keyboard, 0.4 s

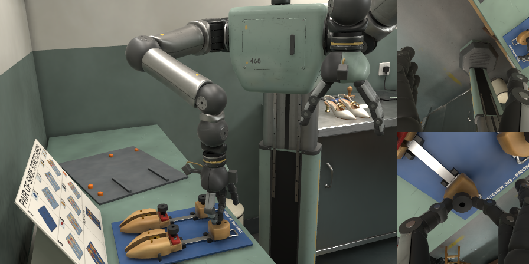R 30 501 917, 3 100 5, 41 -6 91, 23, tips 0 -22 144, 23 79 145, 0 18 146, -23 79 145. L 289 223 780, 0 100 0, -89 0 45, 126, tips 0 76 145, 23 -74 147, 0 -74 147, -23 -74 147. Base. Camera 1429, -1 29 96, 100 4 0

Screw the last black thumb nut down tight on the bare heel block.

R> s1 e50 x15
